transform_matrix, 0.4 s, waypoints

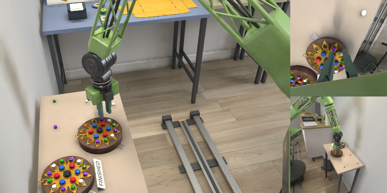R 806 -80 60, 0 1 -100, -48 -88 0, 24. Camera 370 680 839, 27 -73 -63, -94 -34 0
matrix: 0.876 -0.483 0.000 0.806 -0.483 -0.876 0.005 -0.080 -0.003 -0.005 -1.000 0.060; gripper: 0.024

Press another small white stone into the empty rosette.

matrix: 0.992 -0.127 -0.001 0.831 -0.127 -0.992 0.000 -0.199 -0.001 0.000 -1.000 0.024
